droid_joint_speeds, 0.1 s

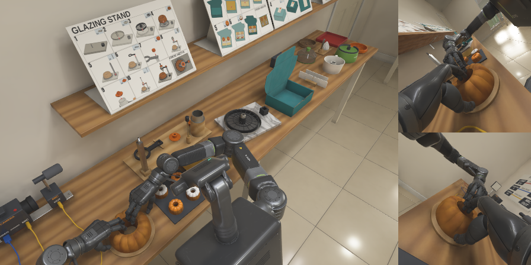R joints 101 26 -81 107 114 -39 -30, 419 118 59, -7 43 -90, -14 89 44, 68, tips 15 5 125, 24 88 126, 6 88 125, -10 40 66, -21 39 60. L joints 71 87 -51 119 144 -58 -64, 404 231 61, 7 -43 -90, -13 89 -44, 67, tips 15 -6 124, 24 -88 126, 6 -88 125, -10 -40 66, -21 -39 60. Torso joints 114. Base. Camera -112 291 987, 54 -48 -69, -66 -75 0

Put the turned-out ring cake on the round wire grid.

[-0.05, 0.00, -0.02, 0.00, -0.03, 0.02, -0.03, 0.29, 0.000, 0.000, 0.000, 0.000, 0.000, 0.000, 0.000, 0.000, 0.000, 0.000, 0.000, 0.000, 0.000, 0.000, 0.000, -0.05, 0.00, -0.03, 0.00, 0.00, 0.04, -0.06, 0.30, 0.000, 0.000, 0.000, 0.000, 0.000, 0.000, 0.000, 0.000, 0.000, 0.000, 0.000, 0.000, 0.000, 0.000, 0.000, 0.000, 0.000, 0.000, 0.00]
